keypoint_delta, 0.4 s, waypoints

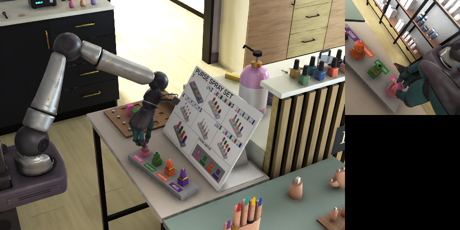R -101 949 1385, 1 100 -1, -57 0 -82, 9, tips 15 35 124, 23 61 125, 5 58 125, -10 43 56, -22 42 51. Base. Camera 1033, 0 51 86, 100 -1 0

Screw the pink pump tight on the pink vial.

R500500500494500495503501512t504516494i498488495m501496498r500500500l501499501 B500500500
